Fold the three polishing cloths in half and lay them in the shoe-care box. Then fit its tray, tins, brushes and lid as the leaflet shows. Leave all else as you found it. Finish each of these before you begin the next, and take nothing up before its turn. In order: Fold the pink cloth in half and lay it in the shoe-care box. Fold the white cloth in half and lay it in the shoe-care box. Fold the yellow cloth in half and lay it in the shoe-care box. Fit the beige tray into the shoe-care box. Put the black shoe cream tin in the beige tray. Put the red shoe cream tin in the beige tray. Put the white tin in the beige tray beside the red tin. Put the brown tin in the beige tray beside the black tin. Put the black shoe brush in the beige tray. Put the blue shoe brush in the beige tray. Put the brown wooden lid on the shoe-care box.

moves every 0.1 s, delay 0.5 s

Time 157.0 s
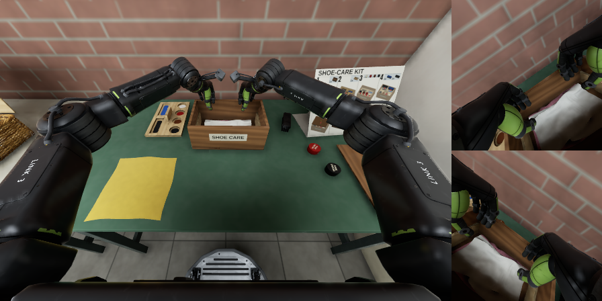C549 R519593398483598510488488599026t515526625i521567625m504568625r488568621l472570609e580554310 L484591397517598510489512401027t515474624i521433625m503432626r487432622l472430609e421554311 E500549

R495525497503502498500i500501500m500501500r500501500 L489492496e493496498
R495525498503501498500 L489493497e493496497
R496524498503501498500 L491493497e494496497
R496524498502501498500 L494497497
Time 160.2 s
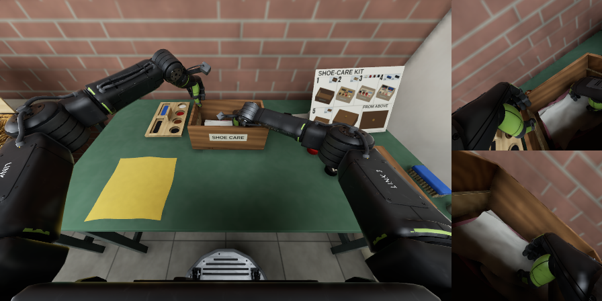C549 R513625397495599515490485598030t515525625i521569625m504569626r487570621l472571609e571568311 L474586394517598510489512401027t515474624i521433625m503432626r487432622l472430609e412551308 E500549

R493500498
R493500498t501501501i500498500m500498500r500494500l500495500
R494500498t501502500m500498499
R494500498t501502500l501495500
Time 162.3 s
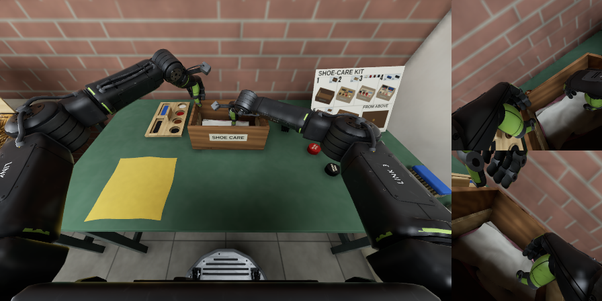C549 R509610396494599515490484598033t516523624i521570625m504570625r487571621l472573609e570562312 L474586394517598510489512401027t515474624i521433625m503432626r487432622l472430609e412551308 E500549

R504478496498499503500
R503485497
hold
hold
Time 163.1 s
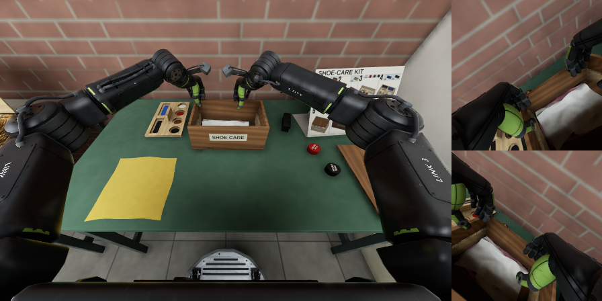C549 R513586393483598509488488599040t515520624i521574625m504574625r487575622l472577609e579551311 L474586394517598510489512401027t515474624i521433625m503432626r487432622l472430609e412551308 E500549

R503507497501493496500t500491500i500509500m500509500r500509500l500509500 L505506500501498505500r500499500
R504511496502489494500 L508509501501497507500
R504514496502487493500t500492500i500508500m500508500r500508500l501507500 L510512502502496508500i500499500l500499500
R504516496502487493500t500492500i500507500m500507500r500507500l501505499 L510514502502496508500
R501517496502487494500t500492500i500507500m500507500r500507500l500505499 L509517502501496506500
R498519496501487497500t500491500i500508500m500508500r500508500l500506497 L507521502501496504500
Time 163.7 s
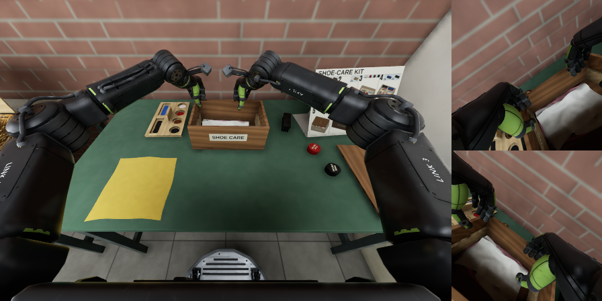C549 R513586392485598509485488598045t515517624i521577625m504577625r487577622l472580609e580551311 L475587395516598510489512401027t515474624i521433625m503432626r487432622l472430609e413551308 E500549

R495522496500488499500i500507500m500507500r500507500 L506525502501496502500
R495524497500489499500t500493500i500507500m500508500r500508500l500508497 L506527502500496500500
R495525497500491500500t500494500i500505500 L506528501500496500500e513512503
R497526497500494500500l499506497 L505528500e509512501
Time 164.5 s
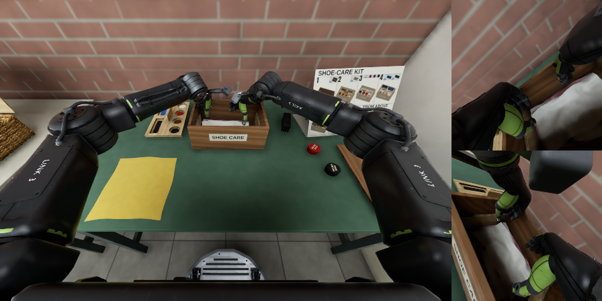C549 R514602390495599510450489586083t515498624i521596626m504596625r487596622l473593608e581558310 L480603397500599513498513401027t515474624i521432625m503432626r487431622l472429609e424556312 E500549

R500521498 L500518499
R500515498 L500512498
R500509499 L500507498
L500503499
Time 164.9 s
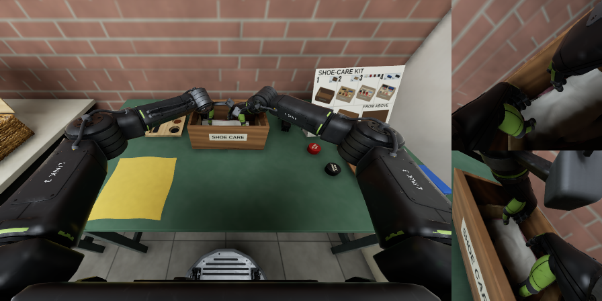C549 R513614390494599509446489583090t515494624i521599626m504599625r487599622l473596606e580564309 L482615398500599514500514401027t515474624i521432625m503432626r487431622l472429609e427562313 E500549

hold
Rt500501501 Lt500501500
hold
hold
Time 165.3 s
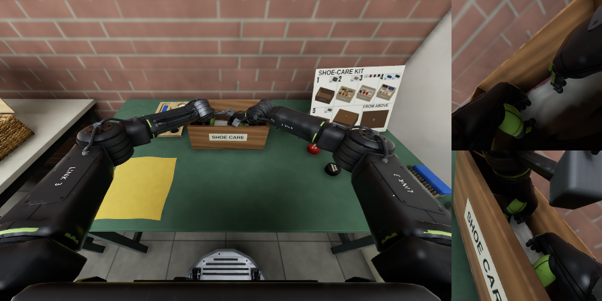C549 R513624389493599510446488583090t515494624i521599626m504599625r487599622l473596607e580569308 L483624398500599514500514401027t515474624i521432625m503432626r487431622l472429609e429566312 E500549

hold
L500500499
L500501499
R502501499t501501499 Lt499501501
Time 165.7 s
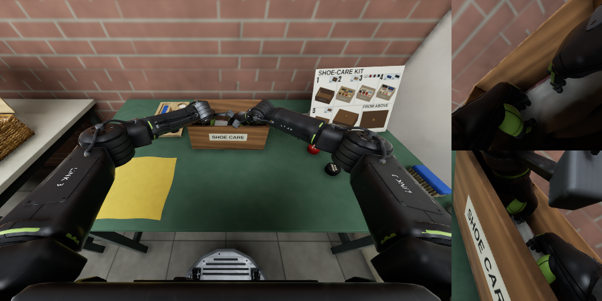C549 R513624390493599510446488583090t515494624i521599626m504599625r487599622l473596607e579570309 L483625398500599514500514401027t515474624i521432625m503432626r487431622l472429609e429567312 E500549

R504501500
R506501501500500500500
R507500501 L499501499
R508500502t499500500 Lt500501500
R508500503t498499500
R506500503
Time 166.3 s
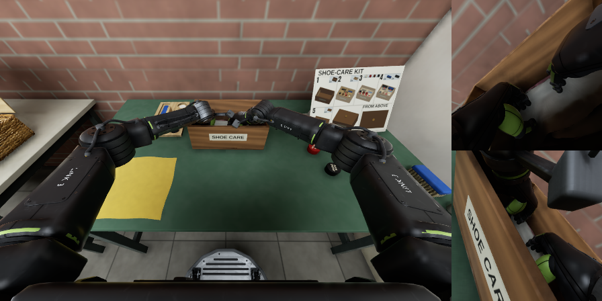C549 R513624390494599510446488583089t516495625i521599626m504599625r487599622l473596607e579570309 L483625398500599514500514401027t515474624i521432625m503432626r487431622l472429609e429567312 E500549

R505500502 Lt500502500
R504500502
R503500502t498500500
Lt500502500
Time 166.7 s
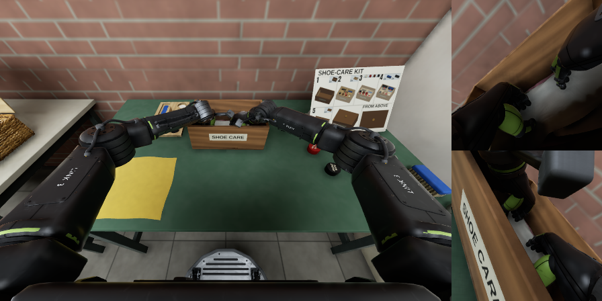C549 R516625391494599510446489583089t516495624i521599626m504599625r487599622l473596606e580570309 L483625398500599514500514401027t515474625i521432625m503432626r487431622l472429609e429567312 E500549

hold
Rt497500501
hold
R500499499t498502501r500497500l499501500 L499499499
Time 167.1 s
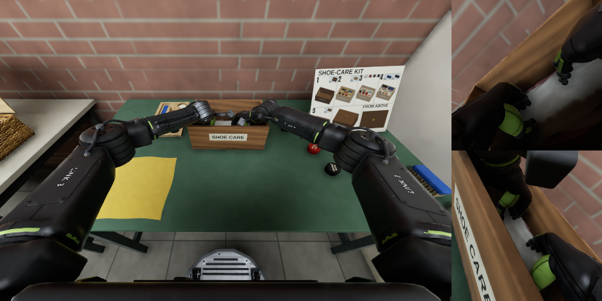C549 R518625392494599509446489583090t516494624i521599626m504599625r487599622l473596606e581570309 L483625398500599514500514401027t515474624i521432625m503432626r487431622l472429609e429567312 E500549

R500492498t499507500i500498500m501498500r500494500l499499501 L499493499t500502501
R499483498t500503500i500496500m500497500r500497500l500501500 L500484499
R498472497t500501499m500497500 L500472499t500500501
R497466496t500499500i500499500r500497500l500498501 L500465498t500498500e496480501
R497464496500504501500t500507501i500497501m500497500r500495500l500496502 L499464496500501499500
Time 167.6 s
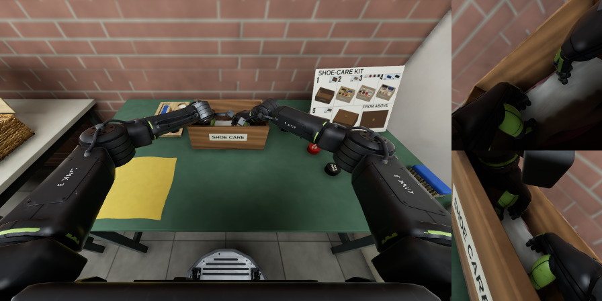C549 R518624392494599509446489583090t515494625i521599626m504599625r487599622l473596606e580570309 L483625398500599514500514401028t515475624i521432625m503432626r487431622l472429609e429567312 E500549

R498466497499507502500t500509500i500490500m500489500r500490500l500493503 L499465494500502497500t500499499m501499499
R499468498498510503500t500508499m500489500r500495500l500496501 L498467491499503496500
R500468498498513504500t500506499i500492499m500488500r500491500l500492501 L497468490499505495500t500501500i500499500m500499500r500499500l500499500
R500468498499515504500t500508499i500490499r500495500l500490500 L498468489499505495500t500501500
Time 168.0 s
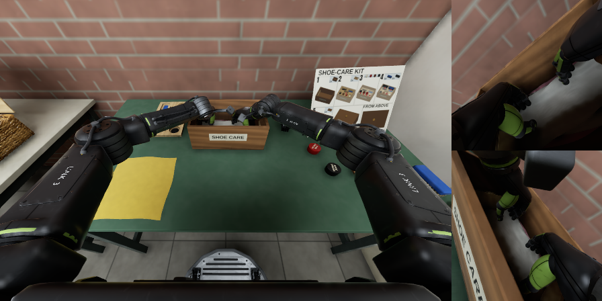C549 R518618392494599510446488583082t515498625i521595626m504596625r487595622l472596606e582567308 L483619398500599514500514401030t515476625i521432625m503432626r487431622l472429609e428564312 E500549

R500469498499514504500t500510500i500491500m500490500r500490500l500490500 L498468489499505495500
R500471497498513504500t500511500i500489500m500495500r500490500l500495500e498492501 L498470490499505496500e488487496
R501475497498512504500t500510500i500495500m500495500r500490500l500495500e498490502 L498475491499504496500
R500481498499509503500t500504500i500495500m500495500l500495500 L499480493499503497500
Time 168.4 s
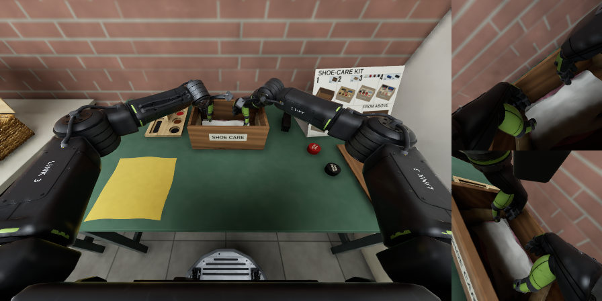C549 R517604391492599509454488588065t515506625i521587626m504587625r487587622l472590609e583560309 L483605396504599513498513401028t515475624i521432625m504432625r487431622l472429609e423557312 E500549

R500486499500506502500t500503500i500496500m500495500r500496500l500495500 L499486495499502498500
R500494499t500503500m500495500l500496500 L500493497
R500497499t500505499m500499499 L500497498500501499500
Rt500502500m500498500
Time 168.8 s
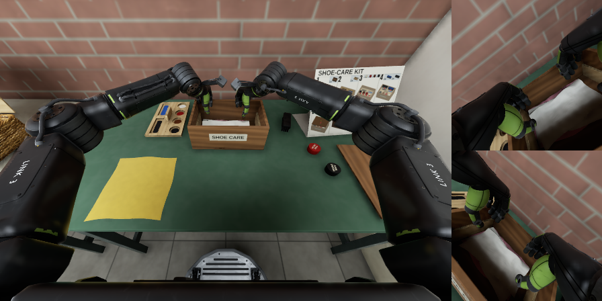C549 R517591390487599509474488596044t515517624i521576625m504576625r487577622l472579609e584554309 L482592392511599511491512401030t515476624i521431625m504431625r487430622l472429609e417552310 E500549

Rt500505499i500497500
Rt500499500i500499500m500501500
Ri500501500m500499500 B500505500
Rm500499500 B500514500
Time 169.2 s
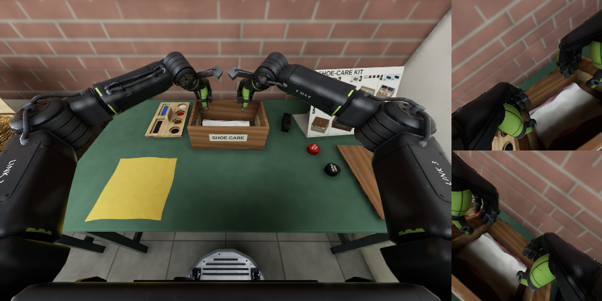C549 R517586390484598509484488598033t515522624i521570625m504571625r487570622l472573609e584551309 L482586390515598510489512401030t515476624i521431625m504431625r487430622l472429609e414550309 E500549

Ri500501500m500499500 L498499499 B500525500
B500535501
B500543501
B500550501
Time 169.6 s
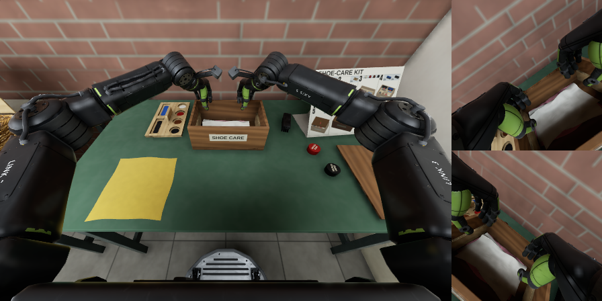C549 R517586390484598509484488598027t515527624i521568625m504570625r487570622l472572609e584551309 L482586389515598510488512401030t515476624i521431625m504431625r487430622l472429609e414550309 E500549

B500556501
B500561501
B500563501
B500564501
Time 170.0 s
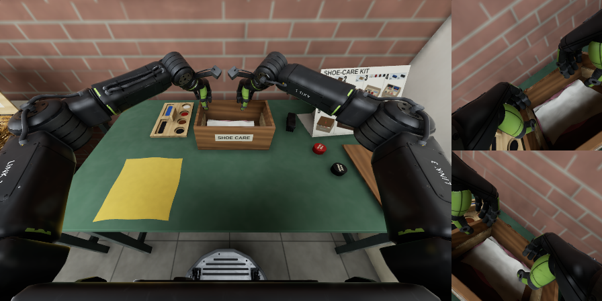C549 R516586390484598509484488598030t515524624i521569625m504569625r487570622l472572609e582551309 L481586389515598510488512401030t515476624i521431625m504431625r487430622l472429609e412550309 E500549

B500563502
B500561501
B500557501
B500551501
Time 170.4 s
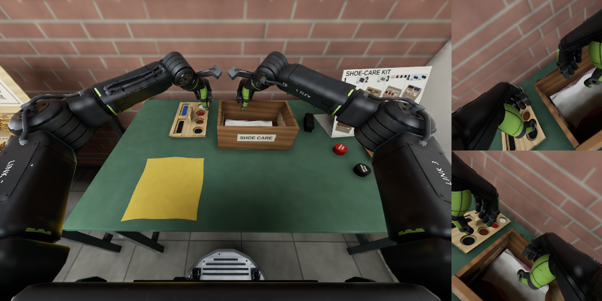C549 R517586390484598509484488598030t515524624i521569625m504569625r487570622l472572609e583551309 L482586389515598510488512401030t515476624i521431625m504431625r487430622l472429609e413550309 E500549

B500543501
B500535500
B500526500
B500516500
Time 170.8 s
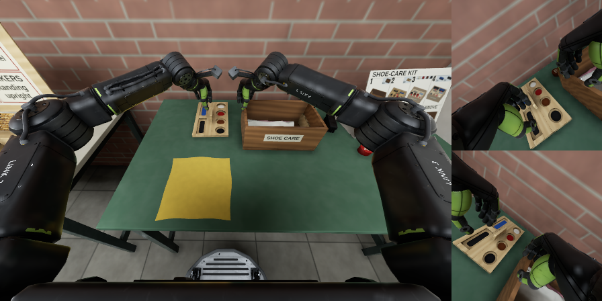C549 R517586390485598509484488598030t515524624i521569625m504569625r487570622l472572609e584551309 L482586389516598510488512401030t515476624i521431625m504431625r487430622l472429609e415550309 E500549

hold
hold
R502499497 L502499497 B500500500
R500500489 L500500489
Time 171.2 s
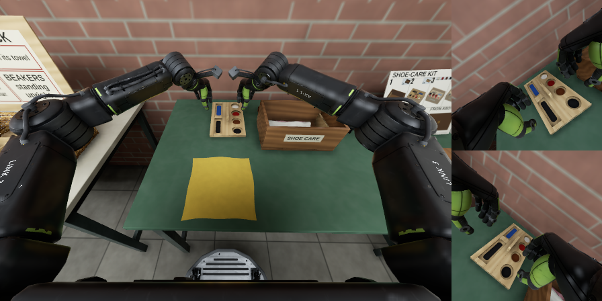C549 R517586390485598509484488598030t515524624i521569625m504569625r487570622l472572609e585551309 L482586389516598510488512401030t515476624i521431625m504431625r487430622l472429609e415550309 E500549

R498501478m500501500 L498502479m500499500
R500503466501501500500 L499503467
R502504458 L501504459501500500500
R502505455500501500500 L503504456
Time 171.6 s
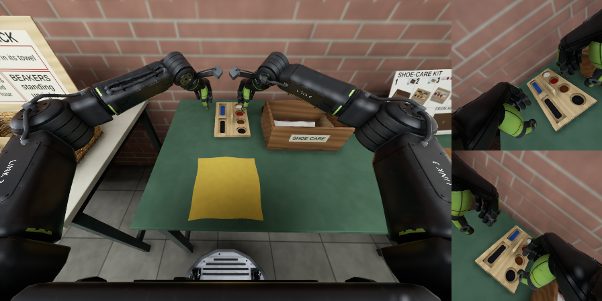C549 R517586390485598509484488598030t515524624i521569625m504569625r487570622l472572609e584551309 L482586389515598510488512401030t515476624i521431625m504431625r487430622l472429609e415550309 E500549

R502506456500501500500i500501500r500501500l500501500 L503505455t500501500i500499500r500499500l500499500e483499490
R502506456500501500500 L502505456500500500500
R501505456500501500500 L502505456
R501505456500501500500 L502505456
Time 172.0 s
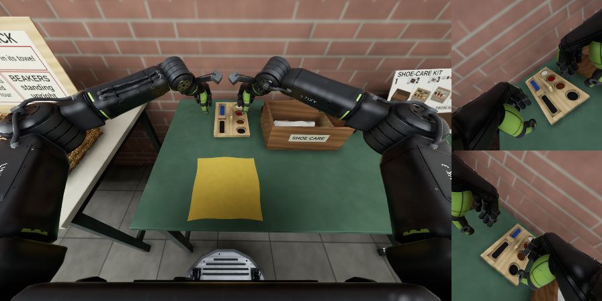C549 R517587382484598510485487598030t515524624i521569625m504570625r487570622l472572609e589552306 L482588381515598510488512401030t515476624i521431625m504430625r487430622l472429609e409551306 E500549

R501506456t500499500 L502506456500501500500
R501509458499501500500 L502510459
R501514462 L502514462500500500500
R501521467 L501521466e497510497
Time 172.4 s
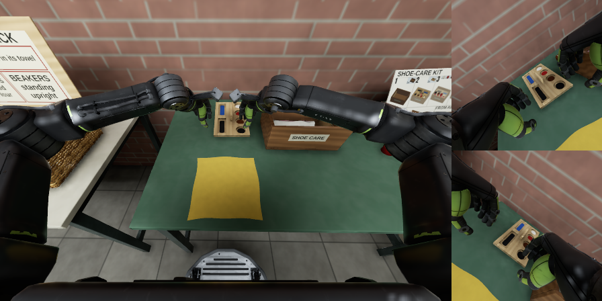C549 R518589363484598512486486598031t515524624i521570625m504570625r487570622l472572609e598553302 L482590363516598512488513402031t515476624i521430625m504430625r487430622l472428609e401551302 E500549

R501526472500500500500 L501527470e499512498
R500531475 L500532473e498517497
R500535477 L500535475e500522497
R499533481 L500533478e501522497
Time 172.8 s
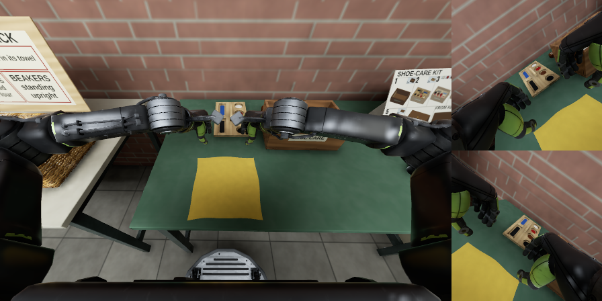C549 R518593345484598512488486598031t515524624i521570625m504570625r487571622l472573609e603555298 L483593345516598512488514402031t515476624i521430625m504430625r487429622l472428609e397554299 E500549

R499530483 L500531480e502520497
R500522487 L500523485
R500514491 L500515490
R500507495 L500507494
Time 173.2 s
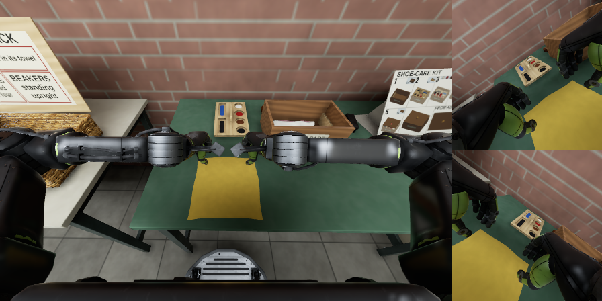C549 R518604333484598512488486598032t515523624i521570625m504570625r487571622l472573609e605561296 L483604331516598512488514402031t515476624i521430625m504430625r487429622l472428609e395560298 E500549

hold
R500499499
hold
hold
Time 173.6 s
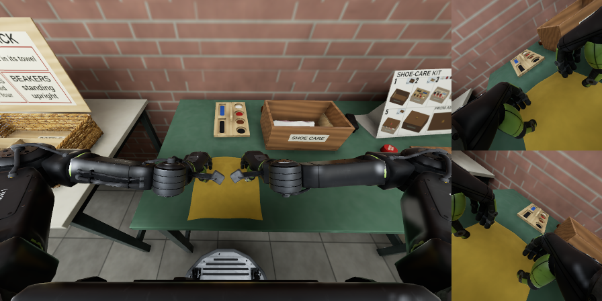C549 R518617326485598512488486598032t515523624i521570625m504570625r487571622l472573609e605570294 L483618323516598512488514402031t515476624i521430625m504430625r487429622l472428609e396568297 E500549

hold
R498506499 L498506500
R495514499 L496513501
R496517498 L496516500
R499515499 L498515500
R500511499 L500512499
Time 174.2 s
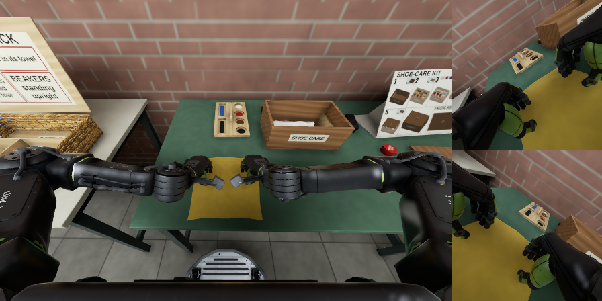C549 R518619325485598512488486598032t515523624i521570625m504570625r487571622l472573609e605571294 L483620322516598512488514402031t515476624i521430625m504430625r487429622l472428609e396570296 E500549

R500508499 L501507499
R500504499 L500504499
R500502499 L500502499
hold
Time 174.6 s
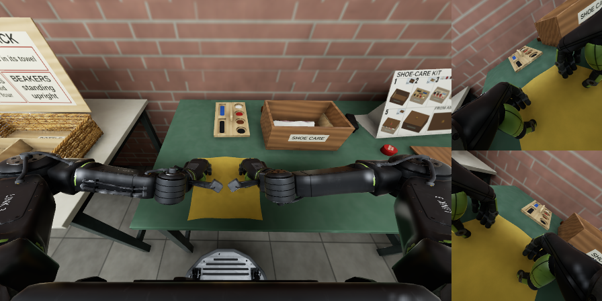C549 R517625325485598512488486598032t515523624i521570625m504570625r487571622l472573609e604574294 L482625323516598511488514402031t515476624i521430625m504430625r487429622l472428609e395572295 E500549

hold
L500500500
Rt501500501 Lt500501500
R500500501 L500500501
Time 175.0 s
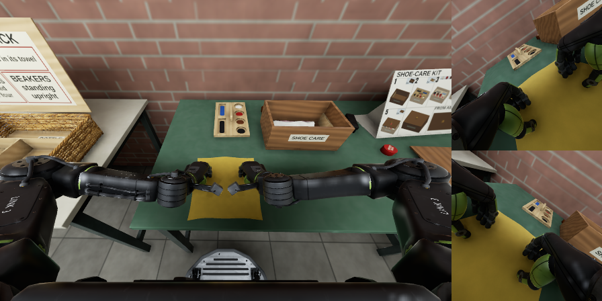C549 R517629325485598512488486598032t515523624i521570625m504570625r487571622l472573609e603576294 L482628323516598512488514402031t515476624i521430625m504430625r487429622l472428609e395575294 E500549

R500500503t501499501 L500500503
R500500505 L499500505
R500501507 L499500507
R500501508t500502500 L500501508
R501501508t500505499 L500501508t500497500e502496503
R500502508t500507499 L499501508
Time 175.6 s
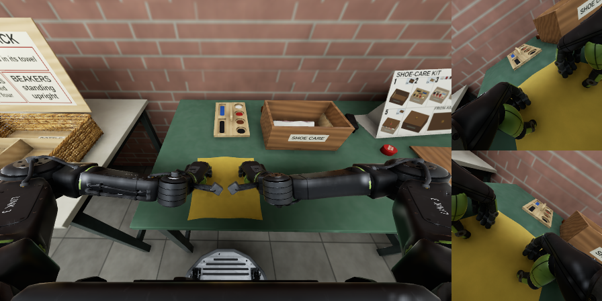C549 R517628325485598512488486598032t515523625i521570625m504570625r487571622l472573609e603576294 L482629323516598511488513402032t515477624i521430625m504430625r487429622l472428609e395575294 E500549

R500501508t500507499 L500501507t500494500
R501501507t500507499 L500501507t500493499
R500501506t499505499 L500501506t500492499
hold
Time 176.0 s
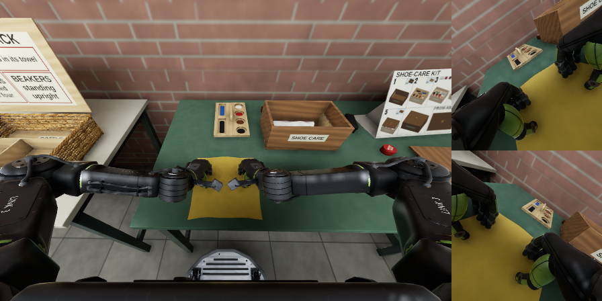C549 R517628328485598511488487598037t516519625i521570625m504570625r487571622l472573609e603576295 L482628326516598511488513402036t515480625i521430625m504430625r487429622l472428609e395575295 E500549

Rt499504499 L500500501t499495499
L500500500
hold
Rt499502500 Lt499499500
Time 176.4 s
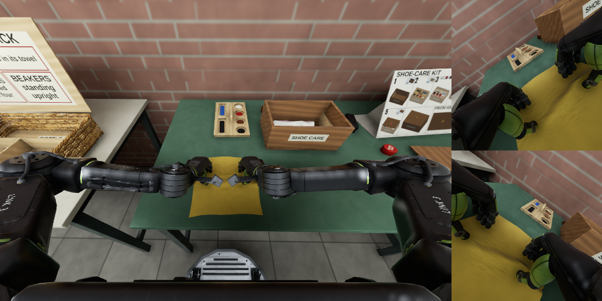C549 R517628330485598511488487598032t516523625i521570625m504570625r487571622l472573609e603575295 L482628328516598511488513402033t516478625i521430625m504430625r487429622l472428609e395573295 E500549

Rt499501500 Lt499500500
hold
Rt499500500 L500500500t499501501
Lt499502501
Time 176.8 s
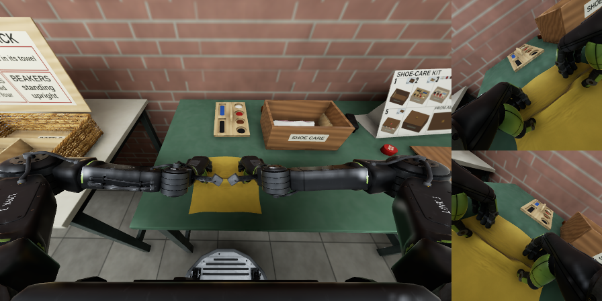C549 R517628331485598512488486598030t515525624i521570625m504570625r487571622l472573609e603575295 L482628329516598511488513402029t515474624i521430625m504430625r487429622l472428609e395573295 E500549

hold
Rt498499500 Lt500502500
Lt500503500
Rt499502500i500498500r500494500l500494500 L499499499t500501500i500501500m500501500r500501500l501501500
Rt500504500m500499500 L500496498t499501500
R501500498 L500494496t500499500r500506500l500505500
R501500497501500500500i500498500 L500495492501500500500t500495500i500501500m500501500l500505500
R500500497502501500500t500504499m500498500r500498500l500498500 L500498490502500500500t500499500i499500500
R500500497i500498499 L500501490502500500500t500496500i500502500m500502500r500502500l500503500
R500500497502500500500r500498500 L500503493t500499500i500504500m500504500r500499500l500500499
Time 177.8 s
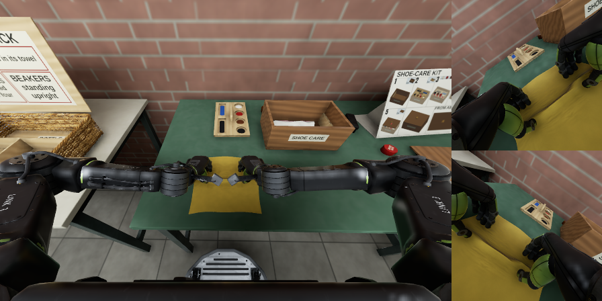C549 R517628331485598512488486598030t515525624i521569625m504570625r487568622l472570609e603575294 L482628329516598511488513402030t515475624i521430625m504430625r487430622l472428609e395573295 E500549

Rt500502500i500499500m500499500l500499500 L500505496501500500500t500497500i500501500m500501500r500499500l500499500
R500500498501500501500 L500504498t500496499i500501500m500501500
Rt500498500i500502500 Lt500499500m500501500r500504500l500504500
Rt500502500i500499500m500499500l500499500 L500501500t500497499i500502499
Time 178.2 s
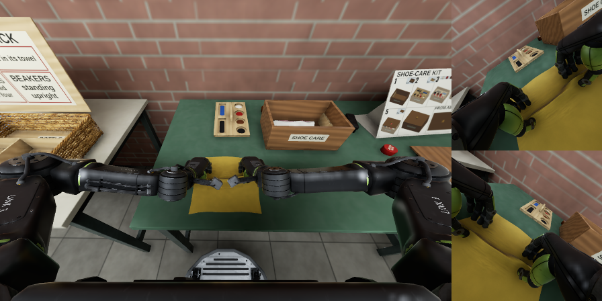C549 R517628330485598513489485598024t516528624i521567625m504568625r487564622l472566609e603575294 L482627326516598513488515402026t515473624i521431625m504432625r487435622l472433609e395573295 E500549

Rt500499500i500499500m500500501 Li500502500r500504500
Rt500502500i500498500m500499500 Lt500502501r500497500l500497500
Rr500499500
Ri500499500 Lt500503501l500496500
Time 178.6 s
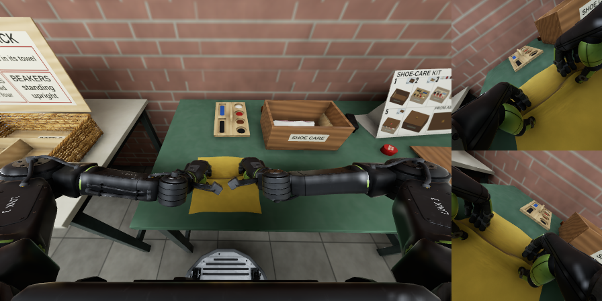C549 R517629330484598515489483598021t515530624i521566625m504567625r487563622l472565609e603576294 L482628325516598514488516402022t515470624i521433625m504434625r487435622l472433609e395575294 E500549

Rt500499500i500501500r500499500l501499500e498496502 Lt500501500i500501500m500501500r501500500l500499500
R500500501501500499500t500504500i500498500m500498500r500499500 L500502500501500501500r500501500
Rt500502501i500497500m500495500 Lt500498500r500505500l500505500
R500501501 L500502501t501493498i500502499m500501499
